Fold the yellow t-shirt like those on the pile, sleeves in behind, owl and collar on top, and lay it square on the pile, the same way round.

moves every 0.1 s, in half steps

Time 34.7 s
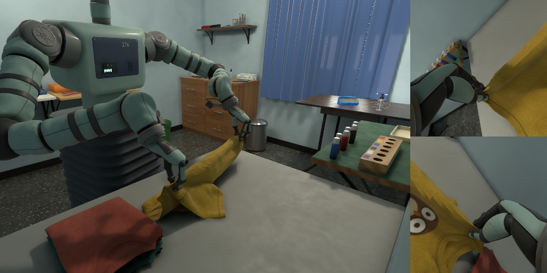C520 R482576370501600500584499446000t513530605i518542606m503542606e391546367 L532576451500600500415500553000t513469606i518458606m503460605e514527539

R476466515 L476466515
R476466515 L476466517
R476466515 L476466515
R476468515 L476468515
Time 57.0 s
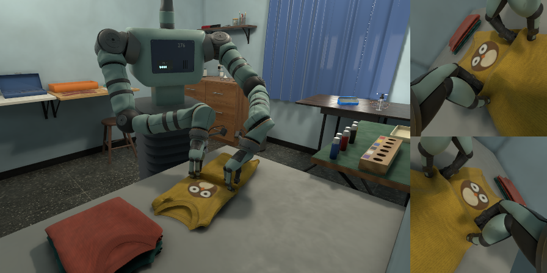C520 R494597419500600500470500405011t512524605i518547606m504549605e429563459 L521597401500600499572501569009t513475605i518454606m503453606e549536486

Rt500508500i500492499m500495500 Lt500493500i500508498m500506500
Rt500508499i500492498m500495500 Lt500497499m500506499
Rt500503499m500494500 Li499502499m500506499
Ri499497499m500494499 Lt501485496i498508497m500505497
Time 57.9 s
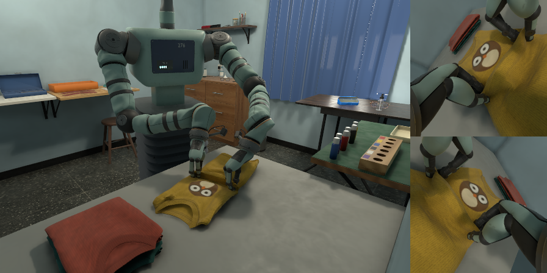C520 R494597419500600500470500404002t513527605i518541605m503543606e429563459 L521597401500600499572500569002t512473605i518459605m504457606e549536486

hold
hold
Ri496472482
Rm501485491
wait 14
R498498500 L500498500
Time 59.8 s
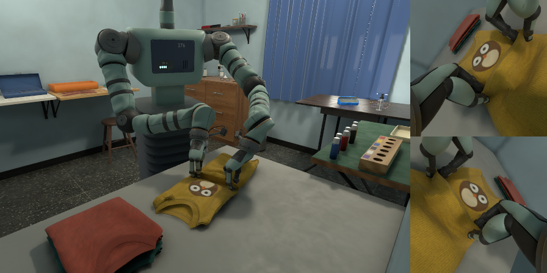C520 R494597419500600500470500405002t513528605i518542605m504543606e429563459 L521597401500600499572500569002t512473605i518458605m504457606e549536486

R498492500 L500492500
R497482497 L498484498
R495470497 L497472497
R493460496 L495460497
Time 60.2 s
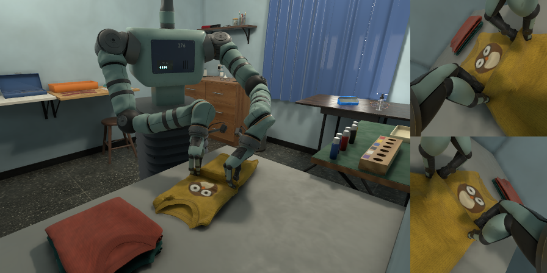C520 R493593417500600500470500405002t513528605i518542605m504543606e429563460 L521593400500600500572500569002t512472605i518458605m504457606e550535485

R493454496 L495454495
R491452494e511494498 L495454493
R492454490e510494494 L494456490
R492456488e511494496 L494456490
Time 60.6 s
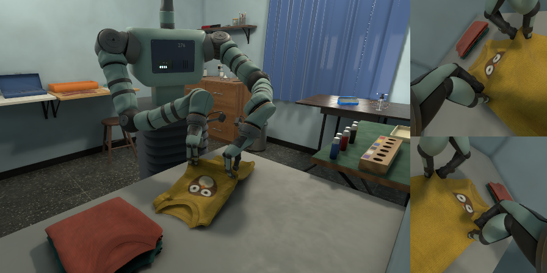C520 R492583415500600500470500405002t513528605i518542605m504543606e431563460 L520584398500600500572500569002t512472605i518458605m504457606e552530484

R490458488e511496496 L494458490
R490458488500498500500 L492458490500498500500
R489460487 L492458490
R489460485500496502500 L492460488500496500500
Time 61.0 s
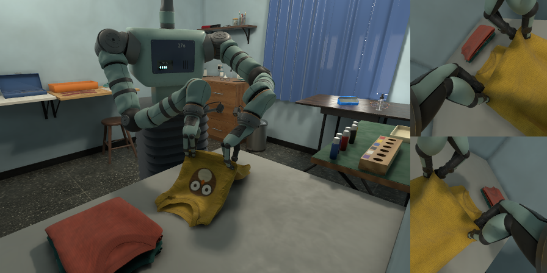C520 R490575412500600500472500404002t513528605i518542605m504543606e433562460 L518575396500600500571500570002t512472605i518458605m504457606e553526481

R489462485500494502500 L492462488500496500500
R489464483498494500500 L492462490500496500500
R489464483498496500500 L492462490500494500500
R489466485500494500500 L494464490500494500500
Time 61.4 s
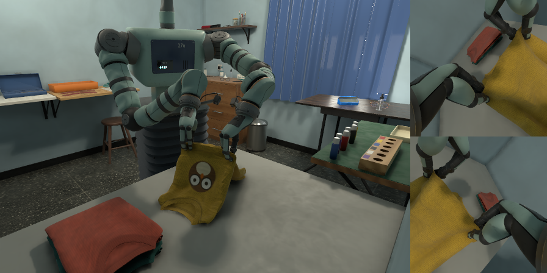C520 R488567408500600500476500403002t513528605i518542605m504543606e434560458 L517568393500600500569500573002t512472605i518458605m504457606e552522479

R491468486500492500500 L495466493498494500500e500476490
R491468484500492500500 L495466493498492500500
R493468484500492500500 L497466493500492500500
R493470484500492500500e497488475 L497468493500490500500
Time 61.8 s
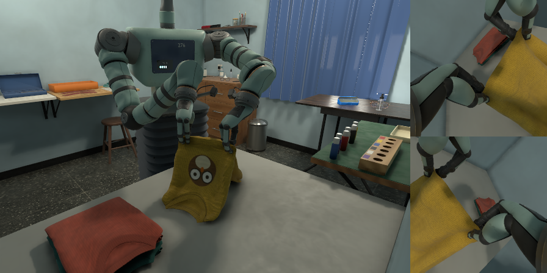C520 R487561404500600500482500402002t513528605i518542605m504543606e435558455 L516561391500600500564500577002t512472605i518458605m504457606e553517478

R493470484498492500500 L498470491500490500500
R493476486498492500500 L497476493500492500500
R494480488500492500500 L498478498500492500500
R497486493500494500500 L500484500500494500500
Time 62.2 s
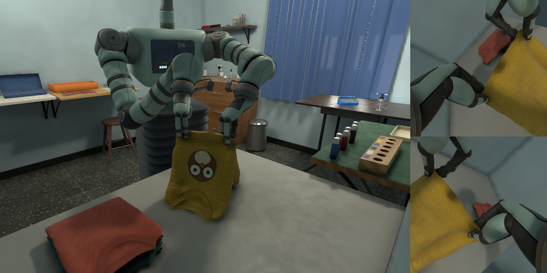C520 R486556401500600500488500401001t513529604i518542605m504543606e434556451 L516556389500600500559500581002t512472605i518458605m504457606e553514476

R497490497 L500490500500496500500
R498494502500498500500
hold
hold
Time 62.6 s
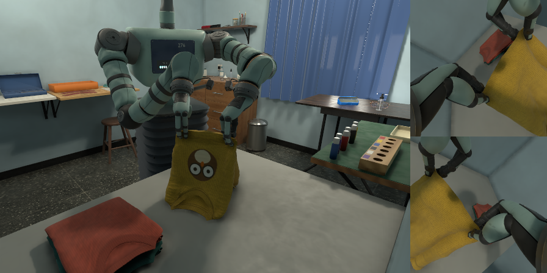C520 R486556401500600500489500401001t513529604i518542605m504543606e434556450 L516556389500600500558500581002t512472605i518458605m504457606e553513476

hold
L499496504
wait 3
R498494500 L500494502
R497490497 L498490500
R497484497500498500500 L498484498500498500500
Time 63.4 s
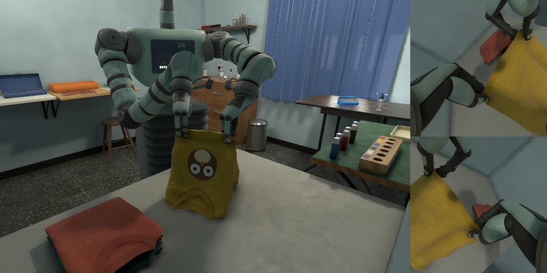C520 R485555400500600500489500401001t513529604i518542605m504543606e434556450 L516555388500600500558500582002t512472605i518458605m504457606e553513476

R497480495500496500500 L498480498500496500500
R496474489500494500500 L498474498500494500500
R495470485500492500500 L499470496498492500500
R495470485500490500500 L499470494498490500500t507457474
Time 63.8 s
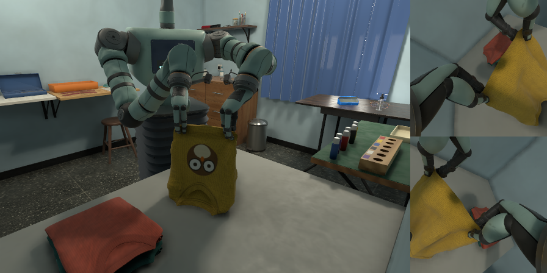C520 R485550397500600500493500400001t513529604i518542605m504543606e436554448 L516550387500600500554500584002t512472605i518458605m504457606e552510475

R495472485498488500500 L501472496500488500500
R495474485498488500500e485482468 L500474498500488500500
R498474483500488500500 L500476498500488500500
R498476481500486500500 L502476498500486500500
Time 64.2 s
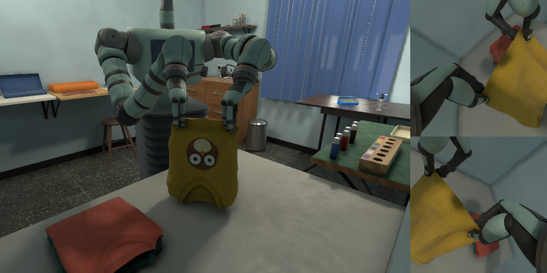C520 R484545393500600500502500400001t514529605i518542606m504543606e434550443 L516545386500600500546500589002t511472605i518459605m504457606e553507475

R498478481500484500500 L504478499500484500500
R498480481500482500500 L504480501500482500500
R501480480500480500500 L504480501500480500500
R501480478500476500500 L503480503500478500500
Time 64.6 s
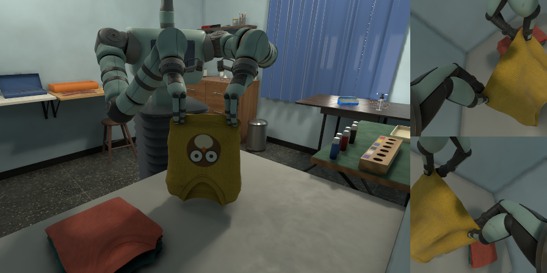C520 R485541388500600500516500401001t514529605i518542606m504543606e430546436 L517541385500600500534500594002t511472605i518459605m504456606e554504474

R503482476498476498500 L505482505500476500500
R505484477498476498500 L505484505500474500500
R505486477500474500500 L505486505500474500500
R507486477500474500500 L507488506500476498500
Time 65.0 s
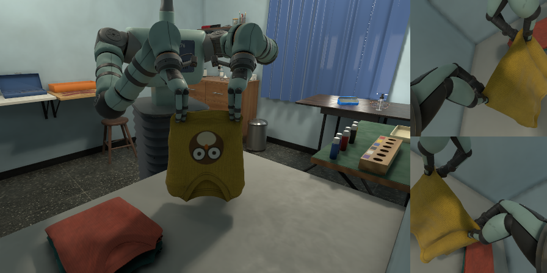C520 R486539382500600500534500406000t514529605i518542605m504542605e425540430 L518538386500600500515500599002t510472605i518459605m504456606e555501475

R509488479500474500500 L507490506500476498500
R509490479500474498500 L505490505500476500500
R511490478498476498500 L505490505498476500500
R513492478498476500500 L505490507500474500500
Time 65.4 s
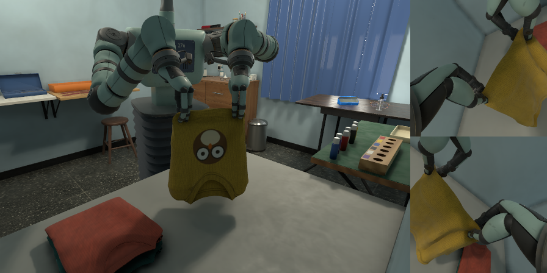C520 R488537377500600500551500414000t514529605i518542605m504542605e423536426 L519537386500600500497500600002t509472605i518459605m504456607e555499475

R513492478500474500500 L505492507500474500500
R513492478500474500500 L505492505500474500500
R517492479500474500500 L505492505500474500500
R519494480500472500500 L505492505500474500500
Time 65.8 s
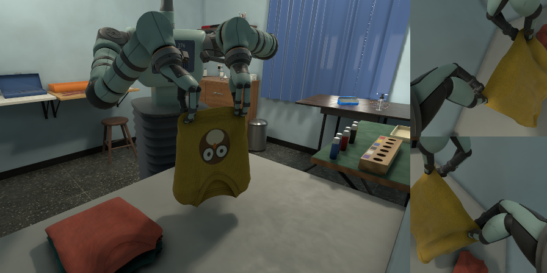C520 R492536372500600500567501426000t514529605i518542605m504542605e424531423 L520536387500600500476500597002t508472605i518460605m504456607e554497474

R519494478498472498500 L505494507500474500500
R521494478498472498500 L503494507500472498500
R521496480500472500500 L503494505500472498500
R518496486500476500500 L503496505500476500500
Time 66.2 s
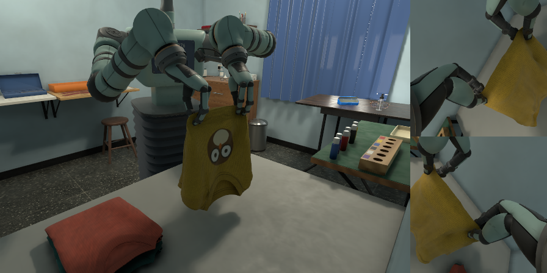C520 R496535366500600501581500442001t514529605i518542605m504542605e427525421 L521535387500600500457500590001t508472605i518460605m504455607e551495472

R517496489498482500500 L503496505500482500500
R512496494498486500500 L501496504500488500500e491490496
R507496497498490500500 L501496504500492500500
R502498500500496500500 Li497525484
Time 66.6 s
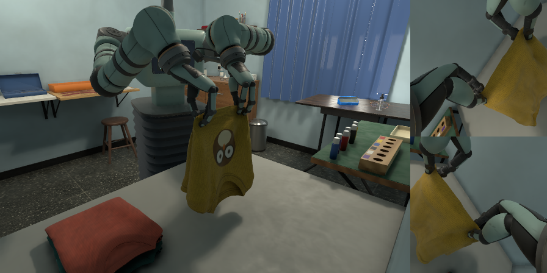C520 R499535364500600500587500451000t514529605i518542605m504542605e430521421 L522535387500600500447500585001t507471605i518460605m504455607e549493471

L499496504
hold
hold
hold
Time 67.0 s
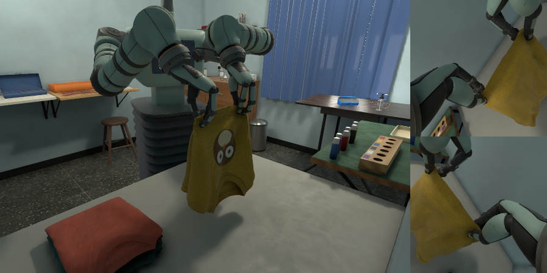C520 R499535364500600500587500451000t514529605i518542605m504542605e430521421 L522535387500600500447500585001t507472605i518461605m504455607e549493471

hold
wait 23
B501499500
B503492500
B507481500
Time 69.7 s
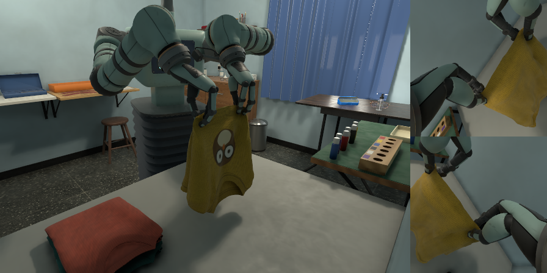C520 R498535363500600500587500451000t514529605i518542605m504542605e429521420 L521535386500600500447500585001t507472605i518461605m504455607e548493470

B512469500
B516459500
B519451500
B522446500
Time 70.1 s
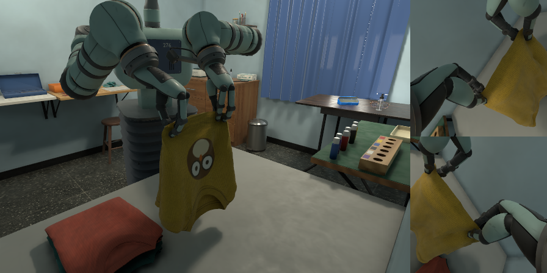C520 R483536347500600500587500451000t514529605i518542605m504542605e417521406 L506535370500600500447500585001t507472605i518461605m504455607e535493457

B523443500
B523442500
B521444500
B520449500
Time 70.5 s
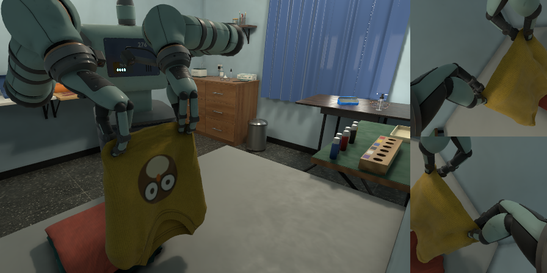C520 R465536327500600500587500451000t514529605i518542605m504542605e399521386 L488535350500600501447500585001t507472605i518461605m504455607e517493437

B517456500
B514465500
R506494508 B509476500
B505488500
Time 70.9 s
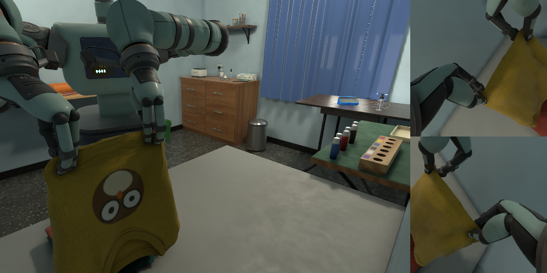C520 R455536316500600501587500451000t514529605i518542605m504542605e387521374 L477536339501600501447500585001t507472605i518461605m504455607e506493425

hold
hold
hold
hold
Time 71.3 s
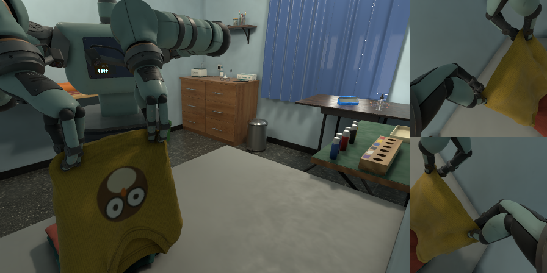C520 R456535317500600500587500452000t514529605i518542605m504542605e387521373 L478535341500600500447500585001t507472605i518461605m504455607e506493424

hold
hold
hold
hold
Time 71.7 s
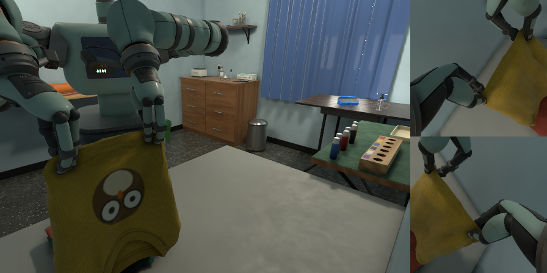C520 R455535316500600500587500451000t514529605i518542605m504542605e387521373 L478535340500600500447500585001t507472605i518461605m504455607e505493424

hold
hold
hold
hold
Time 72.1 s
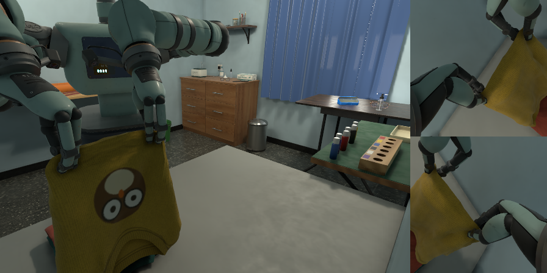C520 R455535317500600500587500451000t514529605i518542605m504542605e387521373 L478535340500600500447500585001t507472605i518461605m504455607e505493424

hold
hold
hold
hold
hold
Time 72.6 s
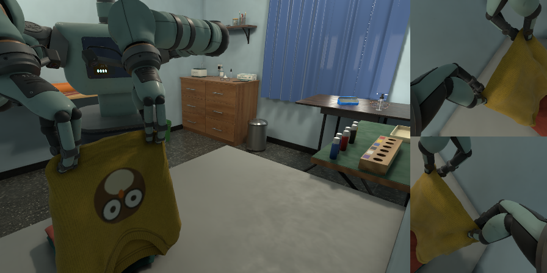C520 R455535317500600500587500451000t514529605i518542605m504542605e387521373 L478535340500600500447500585001t507472605i518461605m504455607e505493424

hold
hold
R499496504
hold
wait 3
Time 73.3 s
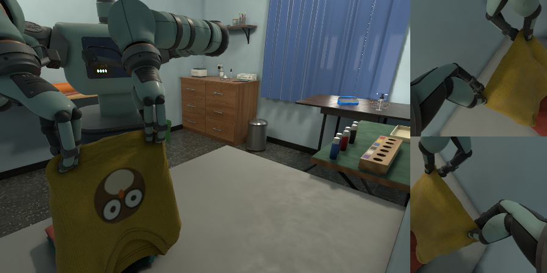C520 R455535317500600500587500451000t514529605i518542605m504542605e387521373 L478535340500600500447500585001t507472605i518461605m504455607e505493424

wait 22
Ri496472482
hold
hold
hold
hold
hold
hold
hold
hold
hold
hold
hold
R502496502 L502498502
R504498501498500498500 L504500501498500498500
R507502497497500497500 L506502499497500497500
R507504495495500495500 L509504496495500495500
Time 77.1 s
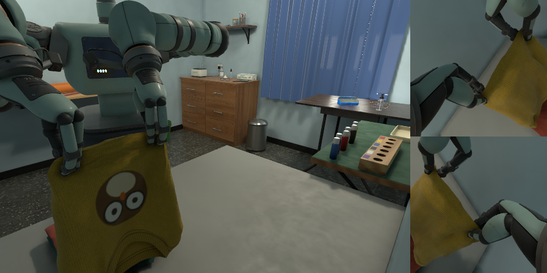C520 R457536316502600499587498451000t514529605i518542605m504542605e387521373 L479536339502600499447502585001t507472605i518461605m504455607e505494424

R510506494493500494500 L512508494493500494500
R512512494493500494500 L513512495493500494500
R509516496493500494500 L513514497493500494500
R507518495494500492500 L509516498494500492500
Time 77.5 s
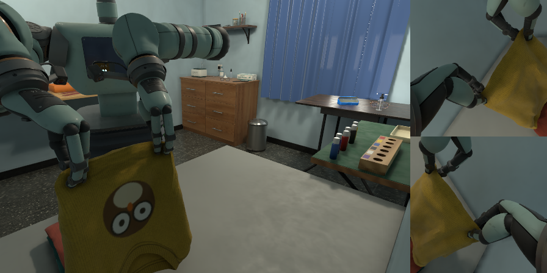C520 R459540314506600494587492452000t514529605i518542605m504542605e387523374 L482540337507600494447509585001t507472605i518461605m504455607e506496424

R507520497495500493500 L507520497495500495500
R504522499495500495500 L506524499495500495500
R500524502495500495500 L502524502495500495500
R494522507495500495500 L494522509495500495500
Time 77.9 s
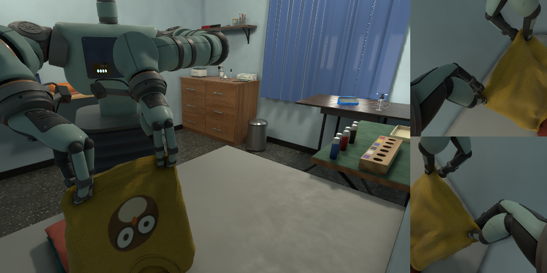C520 R460546313511599491587486452000t514529605i518542605m504542605e386528376 L482545336511599490448514584001t507471605i518461605m504455607e505499424

R487516513495500495500 L488516516495500495500
R483510521495500495500 L485512519495500495500
R479506522495500497500 L483506523495500497500
R476504523497500497500 L480502524497500497500
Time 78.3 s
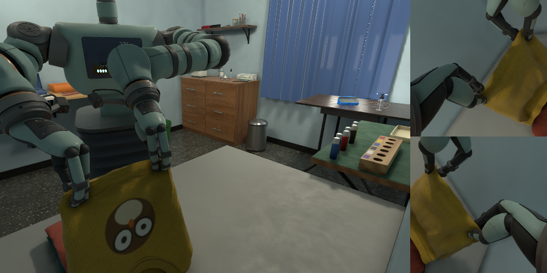C520 R456548317514598486586481453000t514529605i518542605m504542605e381535379 L479548340514598487448519584001t507471605i518461605m504455607e507501425

R476502525497500497500 L478502526497500495500
R476500525497500497500 L475502527497500495500
R476500523497500495500 L476502525497500497500
R478502524497500495500 L478504524497500497500
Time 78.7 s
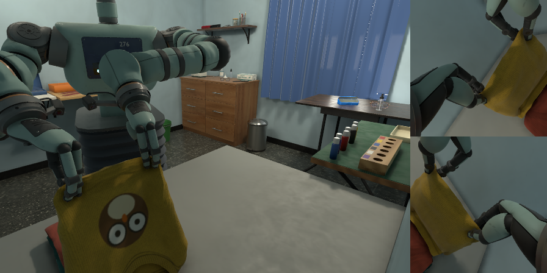C520 R451549322517597484585477453000t514529605i518542605m504542605e374541382 L474549345517597484449522583001t507471605i518461605m504455607e507503425

R478506524497500497500 L478506524497500497500e496502499
R478506524497500497500 L480506524497500497500
R478506524497498497500 L480506524497500495500
R479508522497498497500 L480508524497500495500
